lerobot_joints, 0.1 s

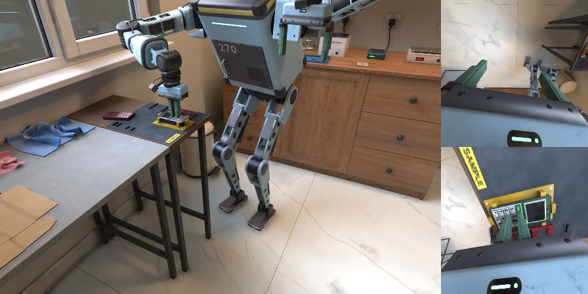R joints 111 24 -98 108 -101 81 -107, 435 -59 809, 0 0 -100, 22 -98 0, 13. L joints 32 117 13 117 122 -92 30, 366 415 1093, 0 0 -100, 0 -100 0, 110. Torso joints 386. Base. Camera 1106 766 1288, -64 -56 -52, -65 76 -3
{"right_j1.pos": 110.5, "right_j2.pos": 23.8, "right_j3.pos": -98.3, "right_j4.pos": 107.7, "right_j5.pos": -100.5, "right_j6.pos": 81.1, "right_j7.pos": -107.3, "right_grip.pos": 12, "left_j1.pos": 32.2, "left_j2.pos": 117.2, "left_j3.pos": 13.2, "left_j4.pos": 116.9, "left_j5.pos": 121.8, "left_j6.pos": -91.8, "left_j7.pos": 29.7, "left_grip.pos": 100, "t1.pos": 385.9, "forward.pos": 0.0, "left.pos": 0.0, "turn_left.pos": 0.0}

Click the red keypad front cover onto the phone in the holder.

{"right_j1.pos": 111.2, "right_j2.pos": 24.9, "right_j3.pos": -97.7, "right_j4.pos": 109.8, "right_j5.pos": -100.0, "right_j6.pos": 82.0, "right_j7.pos": -104.4, "right_grip.pos": 12, "left_j1.pos": 32.2, "left_j2.pos": 117.2, "left_j3.pos": 13.2, "left_j4.pos": 116.9, "left_j5.pos": 121.8, "left_j6.pos": -91.8, "left_j7.pos": 29.8, "left_grip.pos": 100, "t1.pos": 385.9, "forward.pos": -0.1, "left.pos": 0.0, "turn_left.pos": 0.0}
